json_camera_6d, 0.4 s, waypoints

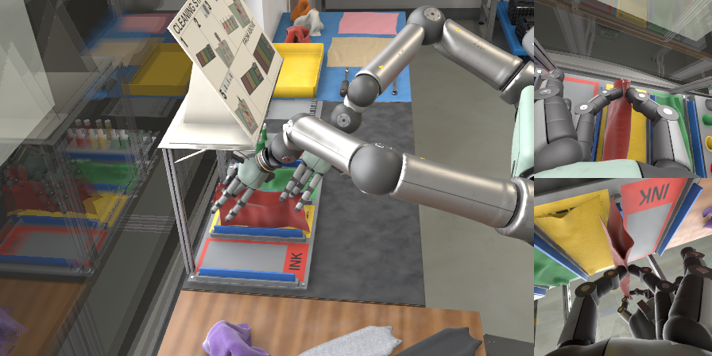R 71 33 1582, -53 77 36, -15 33 -93, 0, tips 0 -3 143, 23 85 142, 0 14 147, -23 88 141. L -106 25 1595, -66 42 62, 11 -77 63, 1, tips 0 12 144, 23 -86 141, 0 -7 145, -23 -87 141. Base. Camera 1097, -7 -81 -58
{"right": {"position": [0.071, 0.033, 1.582], "rotation": [0.833, 0.551, 0.055, -0.154, 0.326, -0.933], "gripper": 0.000, "thumb": [0.000, -0.003, 0.143], "index": [0.023, 0.085, 0.142], "middle": [0.000, 0.014, 0.147], "ring": [-0.023, 0.088, 0.141]}, "left": {"position": [-0.106, 0.025, 1.595], "rotation": [-0.744, -0.485, -0.460, 0.109, -0.766, 0.633], "gripper": 0.001, "thumb": [0.000, 0.012, 0.144], "index": [0.023, -0.086, 0.141], "middle": [0.000, -0.007, 0.145], "ring": [-0.023, -0.087, 0.141]}, "base": [0.000, 0.000, 0.000]}

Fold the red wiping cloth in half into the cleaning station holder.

{"right": {"position": [0.068, 0.057, 1.560], "rotation": [0.833, 0.551, 0.056, -0.152, 0.326, -0.933], "gripper": 0.000, "thumb": [0.000, -0.001, 0.143], "index": [0.023, 0.085, 0.142], "middle": [0.000, 0.006, 0.144], "ring": [-0.023, 0.092, 0.137]}, "left": {"position": [-0.110, 0.048, 1.574], "rotation": [-0.745, -0.508, -0.431, 0.112, -0.733, 0.671], "gripper": 0.000, "thumb": [0.000, 0.010, 0.143], "index": [0.023, -0.085, 0.141], "middle": [0.000, -0.005, 0.144], "ring": [-0.023, -0.086, 0.140]}, "base": [0.000, 0.000, 0.000]}
